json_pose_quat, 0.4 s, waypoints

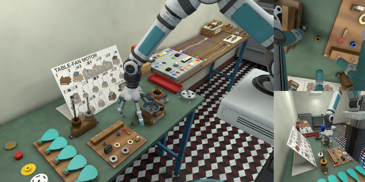R 545 228 90, 0 0 -100, 64 77 0, 85, tips 0 -57 147, 113 -37 129, 28 38 147, -27 38 147, -112 -36 129. Base. Camera 4 819 761, 54 -62 -57, -74 -68 4
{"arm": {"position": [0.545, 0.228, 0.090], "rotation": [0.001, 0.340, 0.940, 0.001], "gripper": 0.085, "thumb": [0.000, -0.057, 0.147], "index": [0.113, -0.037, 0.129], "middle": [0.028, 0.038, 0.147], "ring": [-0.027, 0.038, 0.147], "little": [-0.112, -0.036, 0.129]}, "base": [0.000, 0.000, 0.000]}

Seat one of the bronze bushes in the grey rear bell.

{"arm": {"position": [0.545, 0.227, 0.081], "gripper": 0.051, "thumb": [0.000, -0.040, 0.147], "index": [0.113, -0.036, 0.129], "middle": [0.017, 0.023, 0.147], "ring": [-0.016, 0.023, 0.147], "little": [-0.112, -0.036, 0.130]}}
